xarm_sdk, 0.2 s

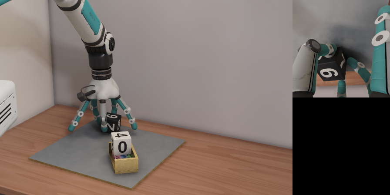R 711 -167 30, -1 -4 -100, 99 16 -1, 39, tips 0 -29 146, 100 -33 140, 12 17 144, -18 27 146, -90 -29 145. Base. Camera -652 -427 618, 94 9 -34, 10 -100 1
arm.set_servo_cartesian([711.1, -166.9, 29.7, -179.1, 2.0, 99.1])
arm.set_gripper_position(208)
arm.move_thumb(0.0, -29.0, 146.0)
arm.move_index(99.6, -32.5, 140.2)
arm.move_middle(12.1, 16.8, 143.6)
arm.move_ring(-17.6, 27.1, 146.4)
arm.move_little(-90.0, -29.4, 144.9)
base.move(0.0, 0.0, 0.0)

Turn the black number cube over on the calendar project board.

arm.set_servo_cartesian([710.9, -165.8, 27.6, -179.8, 0.3, 99.1])
arm.set_gripper_position(128)
arm.move_thumb(0.0, -20.0, 142.5)
arm.move_index(99.6, -32.6, 140.3)
arm.move_middle(12.5, 17.3, 143.4)
arm.move_ring(-12.7, 15.2, 142.2)
arm.move_little(-89.7, -29.2, 145.1)
base.move(-0.1, -0.1, 0.0)
